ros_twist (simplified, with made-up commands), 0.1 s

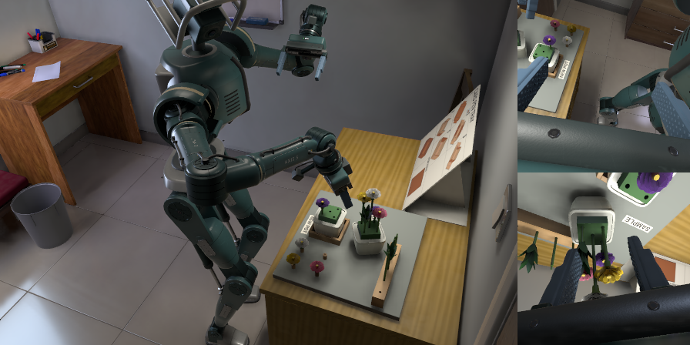R 468 -253 214, 30 17 -94, -47 88 1, 50. L 306 66 408, -16 -83 -54, -98 18 1, 110. Base. Camera 480 -1176 1026, -20 76 -62, 98 20 -6

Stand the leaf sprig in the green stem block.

right_twist: {linear: {x: 0.173, y: -0.131, z: 0.015}, angular: {x: 0.02, y: 0.01, z: 0.60}}
right_gripper: {position: 0.050}
left_twist: {linear: {x: 0.000, y: 0.000, z: 0.000}, angular: {x: 0.00, y: 0.00, z: 0.00}}
left_gripper: {position: 0.110}
cmd_vel: {linear: {x: 0.000, y: 0.000}, angular: {z: 0.00}}
